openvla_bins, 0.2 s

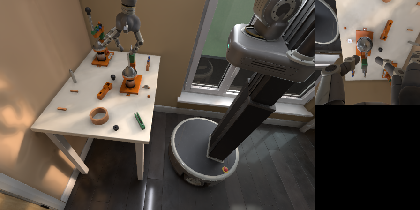R -158 -300 786, -17 63 76, -98 -15 -10, 44, tips 0 -35 175, 30 123 159, 0 32 178, -30 124 157. Base. Camera 1426, 8 -67 -74

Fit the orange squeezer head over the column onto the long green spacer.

125 121 118 127 131 130 73 128 128 128 128 128 128 128 128 128 128 128 128 128 128 128
